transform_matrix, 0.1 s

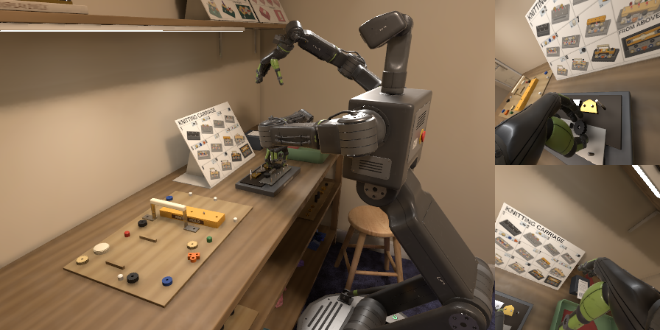R 562 -178 385, 0 0 -100, 100 0 0, 96, tips 15 -12 123, 21 106 124, 4 106 125, -13 107 122, -28 104 102. L 462 -90 55, -1 -1 -100, -68 -73 1, 30, tips 15 -24 124, 24 -69 125, 6 -69 125, -10 -40 66, -21 -39 59. Base. Camera -219 1031 574, 56 -74 -37, -80 -59 -1
right matrix: 0.000 1.000 -0.002 0.562 1.000 0.000 0.000 -0.178 0.000 -0.002 -1.000 0.385; gripper: 0.096; thumb: 0.015 -0.012 0.123; index: 0.021 0.106 0.124; middle: 0.004 0.106 0.125; ring: -0.013 0.107 0.122; little: -0.028 0.104 0.102
left matrix: 0.734 -0.679 -0.006 0.462 -0.679 -0.734 -0.006 -0.090 0.000 0.008 -1.000 0.055; gripper: 0.030; thumb: 0.015 -0.024 0.124; index: 0.024 -0.069 0.125; middle: 0.006 -0.069 0.125; ring: -0.010 -0.040 0.066; little: -0.021 -0.039 0.059
base: 0.000 0.000 0.000

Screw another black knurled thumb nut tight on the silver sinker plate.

right matrix: 0.000 1.000 -0.002 0.563 1.000 0.000 0.000 -0.178 0.000 -0.002 -1.000 0.385
left matrix: 0.731 -0.682 -0.006 0.462 -0.682 -0.731 -0.003 -0.090 -0.002 0.007 -1.000 0.053; gripper: 0.028; thumb: 0.016 -0.024 0.124; index: 0.024 -0.066 0.125; middle: 0.006 -0.067 0.125; ring: -0.010 -0.040 0.065; little: -0.022 -0.039 0.060
